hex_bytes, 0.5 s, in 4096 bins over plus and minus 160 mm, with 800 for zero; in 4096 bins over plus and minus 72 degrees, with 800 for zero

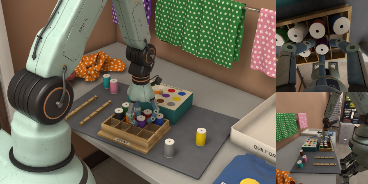R 10 750 1106, 0 100 0, 29 0 -96, 41, tips 0 -28 146, 24 14 146, -25 14 146. Base. Camera 1603, 0 50 86, 100 0 0

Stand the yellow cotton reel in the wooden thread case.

9AB9165B1800800800B1C8007F07FF80C80B801800800800800800800
